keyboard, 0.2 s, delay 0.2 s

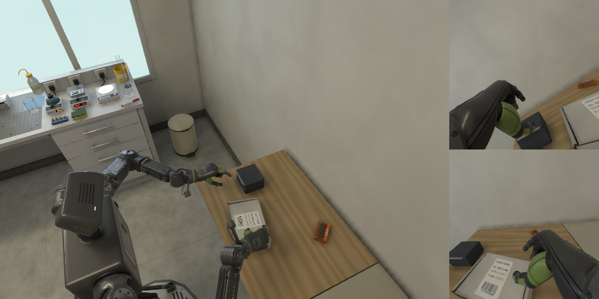R 71 1060 588, -2 70 71, 98 -13 14, 32, tips 15 14 124, 15 79 125, 7 44 74, -10 40 66, -21 39 59. L -57 1053 839, 70 70 12, -67 71 -23, 32, tips 14 -14 125, 15 -79 126, 7 -44 75, -10 -40 66, -21 -39 59. Base. Camera 2106, -4 71 70, 100 5 0

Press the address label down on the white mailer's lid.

-
